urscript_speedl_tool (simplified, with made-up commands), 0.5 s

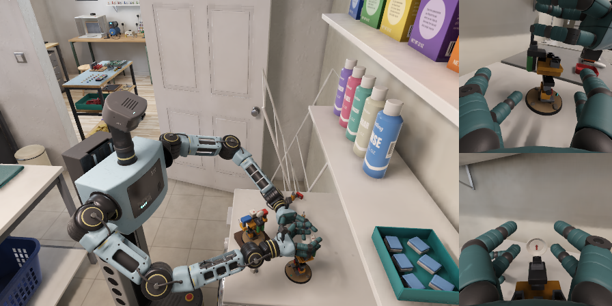R 274 775 672, 96 -6 29, 29 2 -96, 47, tips 19 -32 131, 19 32 131, -19 30 131, -19 -30 131. L 251 860 749, 30 5 -95, -95 -10 -30, 112, tips 19 66 131, 19 -66 131, -19 -27 131, -19 66 131. Base. Camera 958, -1 54 84, 100 1 0

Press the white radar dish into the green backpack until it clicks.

right: speedl(in_tool([-0.019, 0.002, 0.017, 0.00, -0.60, -0.03]), a=5)
right: rq_move(146)
right: set_thumb([0.000, 0.000, 0.000])
right: set_index([0.000, 0.000, 0.000])
right: set_middle([0.000, 0.000, 0.000])
right: set_ring([0.000, 0.000, 0.000])
left: speedl(in_tool([-0.002, 0.022, 0.100, 0.00, 0.00, 0.00]), a=5)
left: rq_move(0)
left: set_thumb([0.000, 0.000, 0.000])
left: set_index([0.000, 0.000, 0.000])
left: set_middle([0.000, 0.000, 0.000])
left: set_ring([0.000, 0.000, 0.000])
set_base([0.000, 0.000, 0.000])
